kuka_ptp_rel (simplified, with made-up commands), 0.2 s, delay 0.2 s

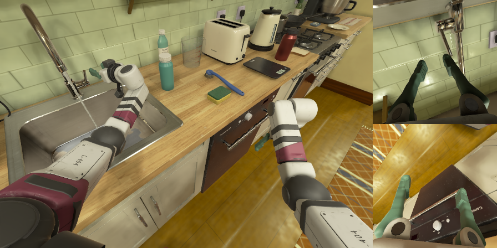R joints 52 6 61 11 -110 13, 560 -211 837, 0 0 -100, 0 100 0, 100. L joints 51 25 46 -54 -69 77, 621 525 1043, 34 92 -17, -94 34 -1, 37. Torso joints 707. Camera 126 24 1357, 67 18 -72, 26 -97 0

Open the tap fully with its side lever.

R: PTP_REL {A1 0.41, A2 0.26, A3 -1.43, A4 0.44, A5 0.93, A6 -0.54}
L: PTP_REL {A1 0.63, A2 -0.33, A3 -0.94, A4 -0.64, A5 -0.38, A6 0.38}
L: GRIP(80.0)
